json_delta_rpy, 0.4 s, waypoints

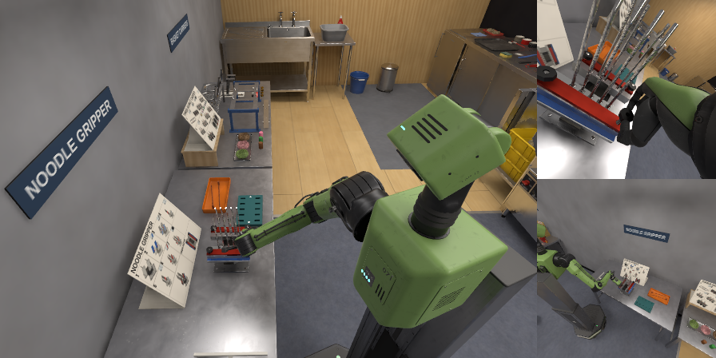R 267 -528 939, -3 -9 -100, -35 -93 10, 13, tips 17 27 107, 18 65 108, 7 45 64, -10 42 57. Base. Camera 437 226 1973, -26 -71 -65, -93 36 -2

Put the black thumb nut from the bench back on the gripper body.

{"arm": {"position": {"x": 0.1, "y": 0.9, "z": -4.1}, "rotation": {"roll": 0.1, "pitch": 0.0, "yaw": -2.7}, "grip": 0.00, "thumb": {"thumb_x": -0.1, "thumb_y": 2.4, "thumb_z": -1.8}, "index": {"index_x": -0.1, "index_y": -4.5, "index_z": -2.1}, "middle": {"middle_x": 0.0, "middle_y": 0.1, "middle_z": 0.0}, "ring": {"ring_x": 0.0, "ring_y": -0.8, "ring_z": 0.7}}}
